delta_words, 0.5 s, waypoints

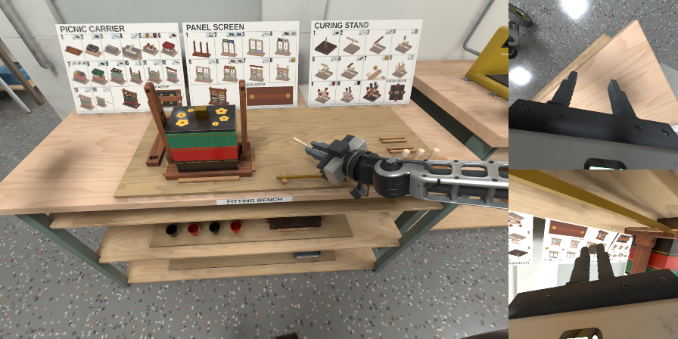R 156 369 434, -49 34 80, -72 36 -59, 13. L -566 314 305, 0 100 0, -64 0 76, 52. Base. Head -10 46. Camera 447, 0 72 69, 100 0 0

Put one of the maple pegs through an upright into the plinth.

R left 143 down 24 near 79 tipnear 5 cw 27 tipleft 16 close 13 L right 0 B500500500 E500500
